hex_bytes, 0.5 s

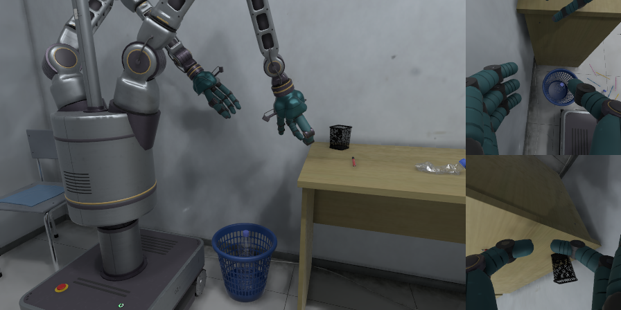R 295 285 1212, 40 89 19, -23 -10 97, 30, tips 0 -33 207, 37 159 211, 0 26 211, -37 164 206. L -28 184 1469, 63 76 -15, -26 3 -96, 100, tips 0 66 232, 37 -63 235, 0 -63 235, -37 -63 235. Camera 1106, -1 27 96, 100 3 0

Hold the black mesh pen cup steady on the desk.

6B36F084572B80155EDF080082B8038007EE810800800800800800800A80821A9F89982A777814800800800800800800800800800800800800
